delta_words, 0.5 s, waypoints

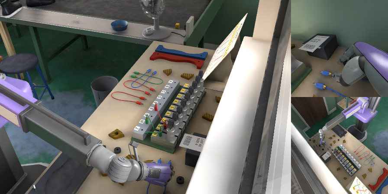R 38 906 742, 23 70 67, 95 -1 -31, 8, tips 15 28 122, 15 67 123, 6 36 86, -9 32 78, -18 33 70. Base. Camera 962, -3 61 79, 100 4 0

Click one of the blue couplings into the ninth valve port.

R down 6 tipleft 1 open 1t500500500i500500500m500500500r500500500l500500501 B500500500
